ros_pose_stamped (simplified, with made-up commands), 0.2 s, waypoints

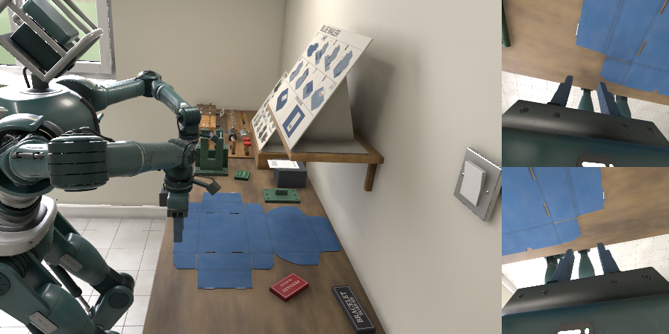R 375 -222 928, -1 0 -100, -5 -100 0, 44. L 403 198 891, -1 0 -100, -6 -100 0, 47. Base. Camera 390 -1093 1487, 16 90 -40, 99 -15 7
right_pose: {position: {x: 0.3753, y: -0.2218, z: 0.9284}, orientation: {x: -1.000, y: 0.024, z: 0.007, w: 0.002}}
right_gripper: {position: 0.0438}
left_pose: {position: {x: 0.4034, y: 0.1977, z: 0.8907}, orientation: {x: -1.000, y: 0.029, z: 0.006, w: 0.001}}
left_gripper: {position: 0.0465}
base: {forward: 0.0000, left: 0.0000, turn_left: 0.000}

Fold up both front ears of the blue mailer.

right_pose: {position: {x: 0.3754, y: -0.2178, z: 0.8904}, orientation: {x: -1.000, y: 0.029, z: 0.007, w: 0.002}}
right_gripper: {position: 0.0038}
left_pose: {position: {x: 0.4037, y: 0.1979, z: 0.8911}, orientation: {x: -1.000, y: 0.026, z: 0.008, w: 0.000}}
left_gripper: {position: 0.0065}
base: {forward: 0.0003, left: -0.0004, turn_left: 0.000}
